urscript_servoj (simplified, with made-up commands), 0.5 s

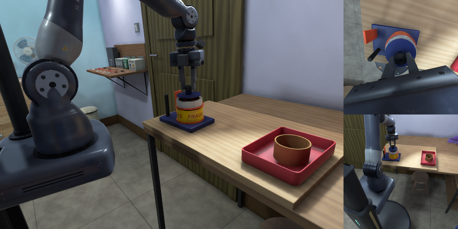R joints -8 29 93 0 59 149, 477 58 965, 0 0 -100, 63 -78 0, 29. Torso joints 500. Base. Camera 118 -603 1134, 37 86 -34, 90 -42 -8
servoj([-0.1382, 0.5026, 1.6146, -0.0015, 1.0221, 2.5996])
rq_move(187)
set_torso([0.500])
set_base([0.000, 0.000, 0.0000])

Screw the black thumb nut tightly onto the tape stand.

servoj([-0.1407, 0.5003, 1.6123, -0.0024, 1.0274, 2.6009])
rq_move(143)
set_base([0.000, 0.000, 0.0001])
